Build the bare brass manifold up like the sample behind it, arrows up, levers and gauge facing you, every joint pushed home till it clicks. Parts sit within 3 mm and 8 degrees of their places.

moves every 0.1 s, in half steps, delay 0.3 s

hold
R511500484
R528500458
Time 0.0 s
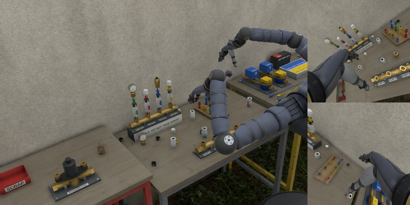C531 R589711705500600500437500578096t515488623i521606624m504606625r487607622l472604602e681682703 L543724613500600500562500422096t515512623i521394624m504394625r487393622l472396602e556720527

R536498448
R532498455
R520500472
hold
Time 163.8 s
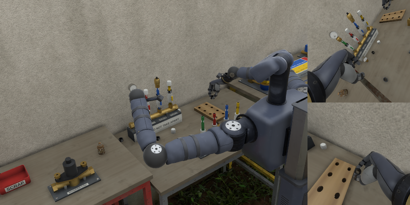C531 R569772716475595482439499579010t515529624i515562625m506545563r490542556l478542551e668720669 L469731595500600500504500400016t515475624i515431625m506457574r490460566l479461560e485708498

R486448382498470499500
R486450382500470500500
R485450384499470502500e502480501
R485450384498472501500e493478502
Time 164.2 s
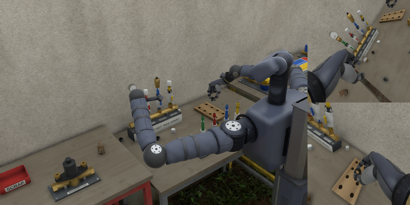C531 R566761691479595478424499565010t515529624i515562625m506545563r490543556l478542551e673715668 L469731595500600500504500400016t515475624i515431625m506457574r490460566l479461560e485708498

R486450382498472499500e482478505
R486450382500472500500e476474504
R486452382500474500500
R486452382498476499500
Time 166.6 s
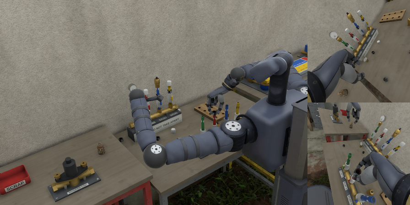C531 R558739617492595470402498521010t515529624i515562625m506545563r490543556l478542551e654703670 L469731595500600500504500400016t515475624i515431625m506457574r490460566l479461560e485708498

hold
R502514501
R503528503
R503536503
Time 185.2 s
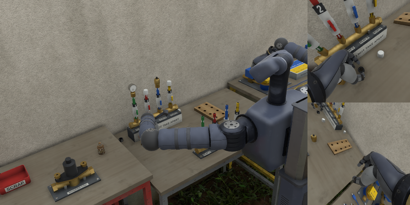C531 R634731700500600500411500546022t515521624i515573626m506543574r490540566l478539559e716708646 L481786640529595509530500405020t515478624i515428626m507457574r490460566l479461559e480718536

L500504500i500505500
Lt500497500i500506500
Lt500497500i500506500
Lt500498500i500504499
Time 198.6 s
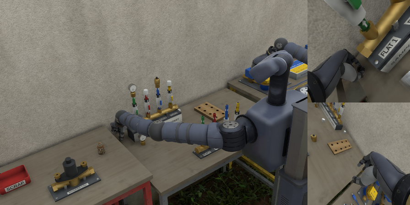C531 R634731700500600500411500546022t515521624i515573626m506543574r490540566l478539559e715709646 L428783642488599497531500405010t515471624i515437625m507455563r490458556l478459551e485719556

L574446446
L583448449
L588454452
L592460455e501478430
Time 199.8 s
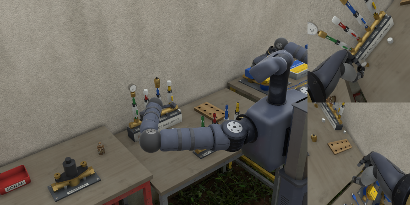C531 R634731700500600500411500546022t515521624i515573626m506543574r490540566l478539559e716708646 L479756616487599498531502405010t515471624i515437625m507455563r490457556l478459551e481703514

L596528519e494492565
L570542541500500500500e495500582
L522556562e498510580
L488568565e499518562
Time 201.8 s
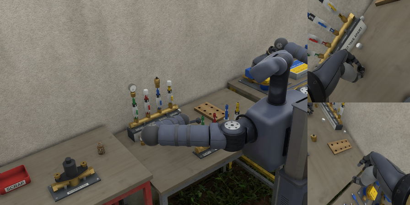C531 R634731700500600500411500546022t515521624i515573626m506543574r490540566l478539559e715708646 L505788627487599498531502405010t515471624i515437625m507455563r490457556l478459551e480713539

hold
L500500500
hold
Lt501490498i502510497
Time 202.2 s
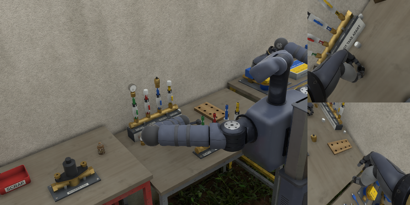C531 R634731700500600500411500546022t515521624i515573626m506543574r490540566l478539559e715708646 L505790627487599497531501405010t515471624i515437625m507455563r490457556l478459551e480714540

Lt500497499i500503499
Lt500501500i500499500
Lt500502500i500498500
Lt500503500i500497500
Lt500504500i500496500
Lt500505500i500494500m500501505r500502504l500500503
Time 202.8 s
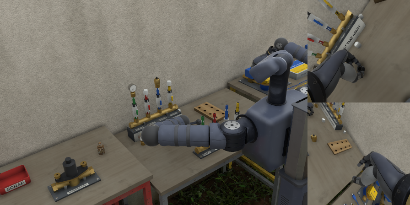C531 R634731700500600500411500546022t515521624i515573626m506543574r490540566l478539559e715708646 L505790627487599497531501405012t515473624i515436625m507455563r490457556l478459551e480714540

Lt500503500m500502507l500501503
Lm500502507r500502507l501502506
Lm500501507r500500504
Lr500500502l500500503
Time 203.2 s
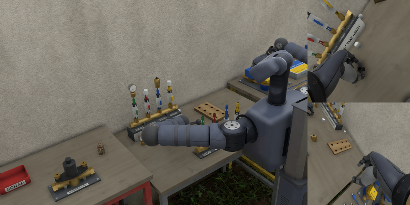C531 R634731700500600500411500546022t515521624i515573626m506543574r490540566l478539559e715708646 L505790627487599497531501405019t515477624i515431625m507455565r490458557l478459552e480714540

Lr500500502l500500502
Lr500500502l500500502
hold
Lm499500501r500500502
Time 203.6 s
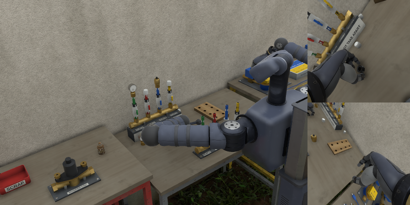C531 R634731700500600500411500546022t515521624i515573626m506543574r490540566l478539559e715708646 L505790627487599497531501405020t515478624i515429625m507457573r490459563l478460558e480714540

L500498500
L500486500r500501501
L500472500501500498500r500501501
L498466499503500488500
L497470497507500477500
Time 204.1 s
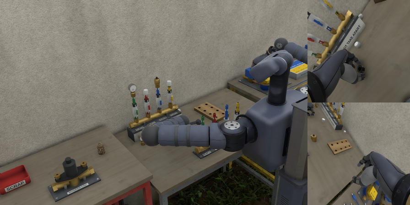C531 R634731700500600500411500546022t515521624i515573626m506543574r490540566l478539559e715708646 L505789627487599497531501405020t515478624i515429625m506457574r490459565l478461559e480713539

L493476496509500469500
L493482494509500467500
L494488492510500465500e497496458
L494492490511500468500e497496458
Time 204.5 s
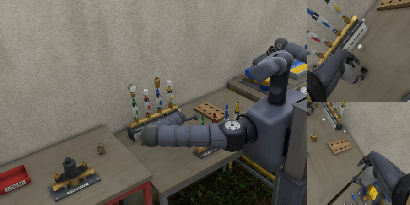C531 R634731700500600500411500546022t515521624i515573626m506543574r490540566l478539559e715708646 L505783627501600501531501405020t515478624i515429625m506457574r490460566l478461559e479711532

L495498488510500472500
L497506489506500479500
L498506493503500488500
hold
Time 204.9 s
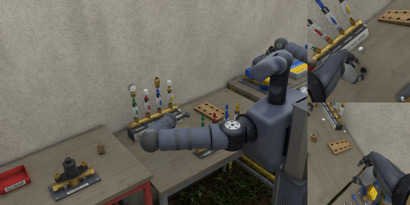C531 R634731700500600500411500546022t515521624i515573626m506543574r490540566l478539559e716708645 L504781626524597508531500405020t515478624i515429625m506457574r490460566l478461559e479711524

hold
hold
L500510508
L498522514
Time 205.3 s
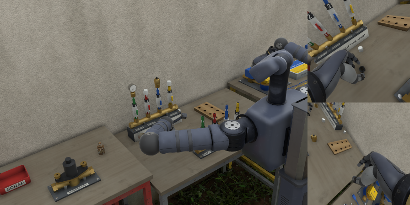C531 R634731700500600500411500546022t515521624i515573626m506543574r490540566l478539559e716708645 L504782625529595510531500405020t515478624i515429625m506457574r490460566l478461559e479712522

L499530512
L500534506t500496500i499504500
L499528502t500495500i499505500
L500518500t500495500i500505500
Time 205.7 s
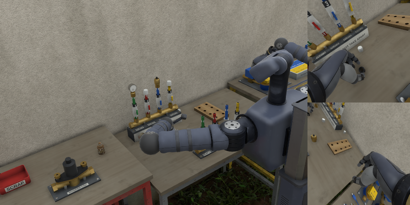C531 R634731700500600500411500546022t515521624i515573626m506543574r490540566l478539559e716708645 L504786627529595509531500405020t515478624i515429625m506457574r490460566l478461559e479713525

L500508500t500496500i500506500
Lt500496500i500506500
Lt500496500i500506500
Lt500498499i500503499
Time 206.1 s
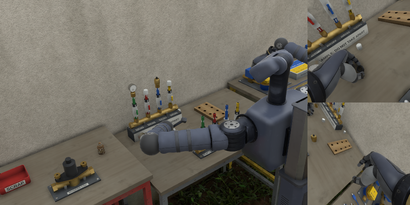C531 R634731700500600500411500546022t515521624i515573626m506543574r490540566l478539559e716708645 L504790627529595510531500405012t515473624i515433626m506457574r490460566l478461559e479715526

Lt500493498i501507498m500499498r500500498l500500499
Lt501488497i502512496m501500497r500500497l501500497
Lt501487496i502513496
Lt501486496i502513496m500500497r500500497
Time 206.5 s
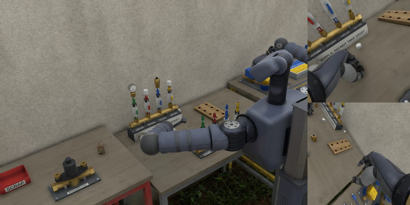C531 R634731700500600500411500546022t515521624i515573626m506543574r490540566l478539559e716708645 L504790627529595510531500405011t515472625i515436626m506457574r490460566l478461559e479715526

L500498500m500500497r500500497l501500498
L500484500m500500497l500500498
L502466501500502500500m500500497r500500497l500500498
L516444501500504500500m500500497r500500497l500500498
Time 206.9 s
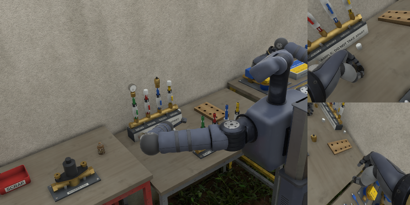C531 R634731700500600500411500546022t515521624i515573626m506543574r490540566l478539559e716708645 L504790627529595510531500405009t515471624i515437625m506456570r490460562l479461556e479715526

Re500502500 L533426501500508500500e499468496
L551418504500510500500m500500497r500499498l500499498e499466502
L565416506500512500500e500468508
L576418505500512500500e500470515
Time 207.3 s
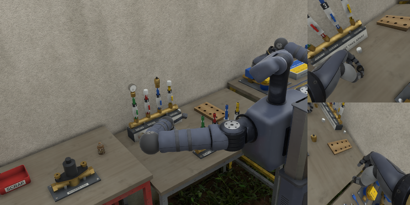C531 R634731700500600500411500546022t515521624i515573626m506543574r490540566l478539559e716708645 L507779627529595509528500404009t515471624i515437625m507456567r491460559l479460553e479711525

L580420504500514500500t502487497m500499498r499499499l500499499e503468526
L583422507500514500500e502466530
L585426508501514498500e506464539
L588428506502514499500r500499499l500499499
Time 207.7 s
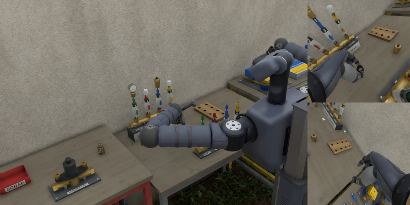C531 R634732700500600500411500546022t515521624i515573626m506543574r490540566l478539559e716708645 L523761628530595507519501402009t515471624i515437625m507456564r490459558l479459552e480704528

L588430504502514501500
L590432507500514500500
L591434507500514500500
L593438508500514500500e526450561
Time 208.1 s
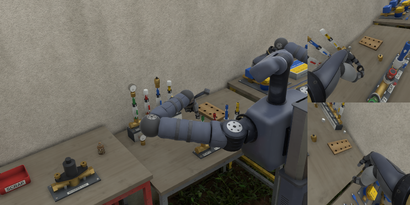C531 R634731700500600500411500546022t515521624i515573626m506543574r490540566l478539559e716708646 L541745629530595505509502400010t515471624i515437625m507455563r490458556l478458551e481696537

L594444506501512498500e531450561
L582462505501508498500e528462554
L563480503500506500500
L535492502500504500500
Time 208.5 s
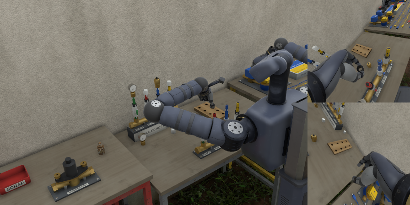C531 R634731700500600500411500546022t515521624i515573626m506543574r490540566l478539559e716708646 L562732631530595502499502400010t515471624i515437625m507455563r490458556l478458551e487686550

hold
hold
hold
hold
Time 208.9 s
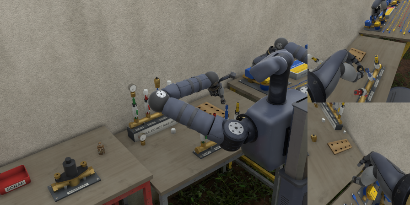C531 R634731700500600500411500546022t515521624i515573626m506543574r490540566l478539559e716708645 L570729631530595501496502400010t515471624i515437625m507455563r490458556l478458551e490683557

hold
L513504499
L523508498
L526508497
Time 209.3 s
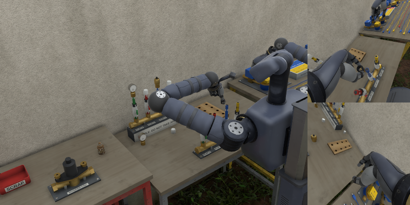C531 R634731700500600500411500546022t515521624i515573626m506543574r490540566l478539559e716708645 L570730631530595501496502400010t515471624i515437625m507455563r490458556l478458551e490683556

L521506498
L513510499
L502514499
L499518498
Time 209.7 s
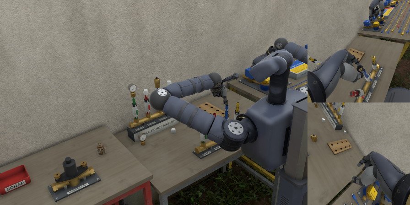C531 R634731700500600500411500546022t515521624i515573626m506543574r490540566l478539559e716708645 L575731631530595501496502400010t515471624i515437625m507455563r490458556l478458551e492682560

L498518499
L500516500
L500512500
L500508500
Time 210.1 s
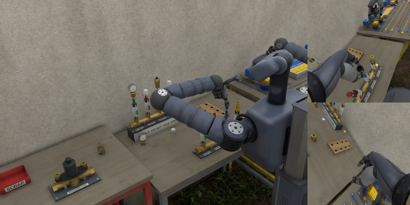C531 R634731700500600500411500546022t515521624i515573626m506543574r490540566l478539559e716708645 L575735631531595501496502400010t515471624i515437625m507455563r490458556l478458551e492684561

Lt500487496r500499499
hold
hold
L501516498
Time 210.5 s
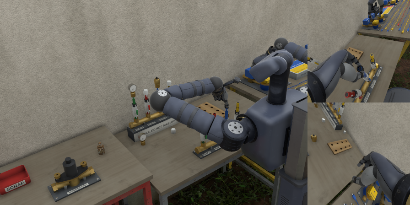C531 R634731700500600500411500546022t515521624i515573626m506543574r490540566l478539559e716708645 L575736631531595501496502400010t515471624i515437625m507455563r490458556l478458551e491685562

L499534498e497512503
L499546496
L499548496
L499550496
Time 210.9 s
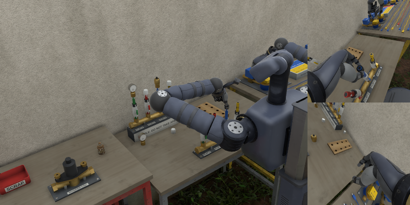C531 R634731700500600500411500546022t515521624i515573626m506543574r490540566l478539559e716708645 L575740630531595501496502400009t514471624i515437625m507455563r490457556l478458551e491686562

L497548495
L499536498
L499522498t501490497i501510497
L501510498t500497499i500503499
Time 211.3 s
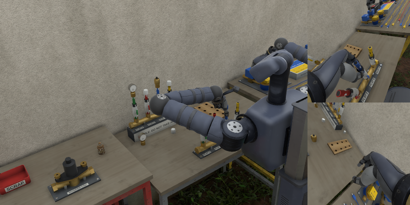C531 R634731700500600500411500546022t515521624i515573626m506543574r490540566l478539559e716708645 L575750629531595501496502400009t514471624i515437625m507455563r490457556l478458551e490693564

L500504500t500501500i500499500
Lt500502500i500498500
Lt500503500i500497500
Lt500504500i500496500
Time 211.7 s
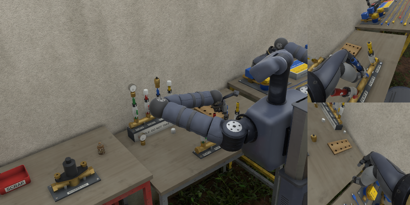C531 R634731700500600500411500546022t515521624i515573626m506543574r490540566l478539559e716708645 L575754629531595501496502400011t514471624i515435626m507455563r490457556l478458551e490695564

Lt500505500i500494500m500501505r500502504l500502503
Lt501504500i500496500m500502507r500501503l500501504
Lm500501509r500502507l500501504
Lr500501504l500501502
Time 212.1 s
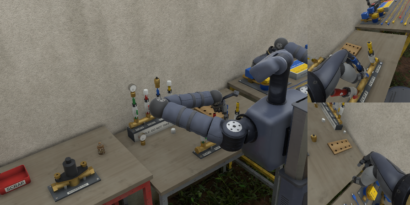C531 R634731700500600500411500546022t515521624i515573626m506543574r490540566l478539559e716708645 L575754629531595501496502400017t514476624i515431626m507456564r490458556l478458551e490695564

Lm499499504l501502504
Lr500500502
Lr500500502
Lm500500501r500500502l500500502
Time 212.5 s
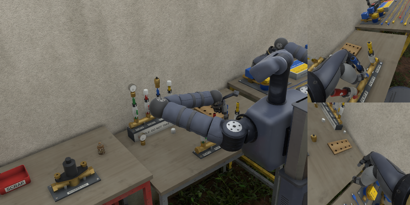C531 R634731700500600500411500546022t515521624i515573626m506543574r490540566l478539559e716708645 L575754629531595501496502400020t515478624i515429626m507457573r490460562l478460556e490695564

Lr500500502
L501498498r500500502
L501484498
L500466500e502474492
L500442500e506456487
L498424499t500501501i500499500e505450481
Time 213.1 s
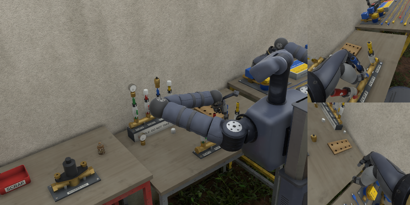C531 R634731700500600500411500546022t515521624i515573626m506543574r490540566l478539559e716708645 L575753629531595501496502400020t515478624i515428626m506457574r490460565l478461559e490694564

L489416503e503452474
L475422507499500502500t500501500
L445464518499498504500
L417510528500496508500
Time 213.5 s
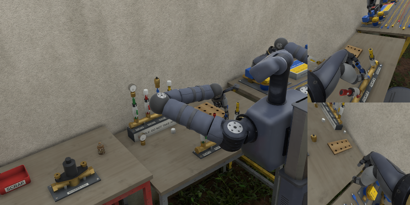C531 R634731700500600500411500546022t515521624i515573626m506543574r490540566l478539559e716708646 L575740629530595501496502400021t515479624i515428626m506457574r490460566l478461559e491685560

L403538533499494510500
L404544531499494510500
L408548530499494510500e487524480
L412548531501492513500
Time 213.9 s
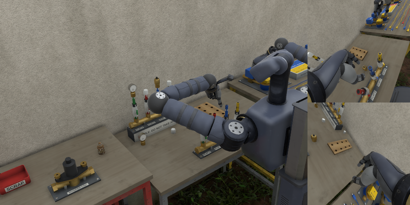C531 R634731700500600500411500546022t515521624i515573626m506543574r490540566l478539559e716708645 L561735634526596501498502400022t515479624i515427626m506457574r490460566l478461559e487687553

L413550529501492513500
L413554529499492512500
L413558529499494512500
L415558528499494512500
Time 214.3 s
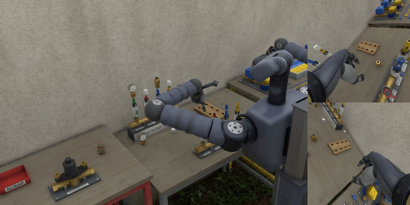C531 R634731700500600500411500546022t515521624i515573626m506543574r490540566l478539559e716708646 L541745641518598502503501400022t515479624i515427626m506457574r490460566l478461559e485692550

L418560527499492512500e498518506
L421564528499492512500
L426570527499494512500
L433576523499494510500
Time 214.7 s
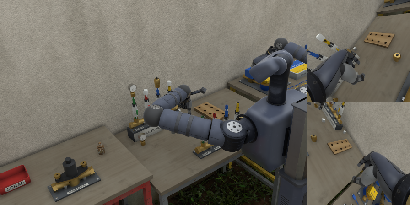C531 R634731700500600500411500546022t515521624i515573626m506543574r490540566l478539559e716708646 L522758647510599501508500400022t515479624i515427626m506457574r490460566l478461559e484698551

L449570517500496508500
L470560510500498506500
L488534505501498504500
L498510501
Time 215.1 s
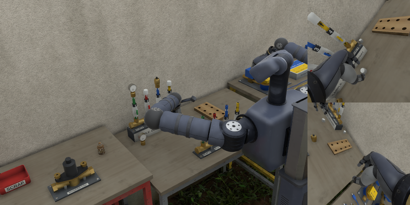C531 R634731700500600500411500547022t515521624i515573626m506543574r490540566l478539559e715708646 L507773652502600500513500401022t515479624i515427626m506457574r490460566l478461559e484705554

hold
hold
L498512508e504498509
L498524514
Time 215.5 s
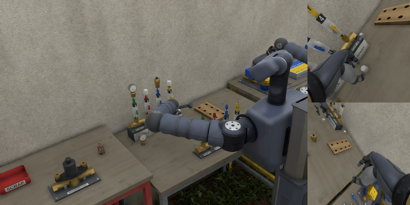C531 R634731700500600500411500546022t515521624i515573626m506543574r490540566l478539559e715708646 L504780653500600500514500401022t515479624i515427626m506457574r490460566l478461559e484707555

L499536512
L501540504t500496500i500505500
L500532500t500495500i500506500
L500520500i500506500
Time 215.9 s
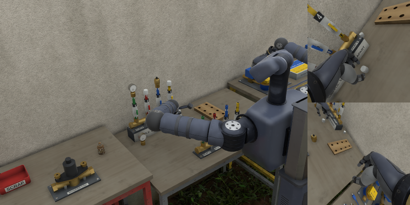C531 R634731700500600500411500546022t515521624i515573626m506543574r490540566l478539559e716708646 L504783655500600500514500401022t515479624i515427626m506457574r490460566l478461559e485709558

L500510500t500496500i500506500
Lt500496500i500506500
Li500506500
Li500504499
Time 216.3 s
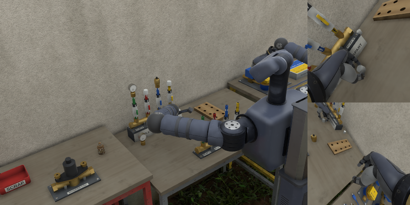C531 R634731700500600500411500546022t515521624i515573626m506543574r490540566l478539559e716708645 L504789655500600500514500401015t515475624i515433626m506457574r490460566l478461559e486712559

Lt501493498i501508497m500500498r500500498l501500499
Lt501487497i502512496m500500497r500500497l501499497
Lt501487496i502512496
Lt501486496i502513496m500500497r500500497
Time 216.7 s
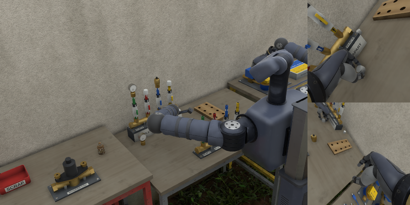C531 R634731700500600500411500546022t515521624i515573626m506543574r490540566l478539559e716708645 L504789655500600500514500401013t515474625i515436626m506456574r490460566l478461559e486712559

L500496500m500500497r500500497l500500498
L501484498t501487497m500500497l500500498
L503468497500502500500m500500497r500500497l500500498
L518450488500506500500m500500497l500499498
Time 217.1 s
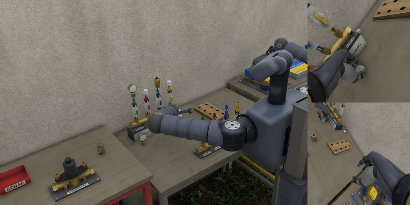C531 R634731700500600500411500546022t515521624i515573626m506543574r490540566l478539559e716708645 L504789655500600500514500401011t515473624i516437625m506456571r490460562l479460556e486712559

L536436477500510500500m500500497r500499497l500499498e493464479
L549428466500514500500e493456473
L559424461500518500500m500500497l500499498
L564424458500518500500t502487497r499499498
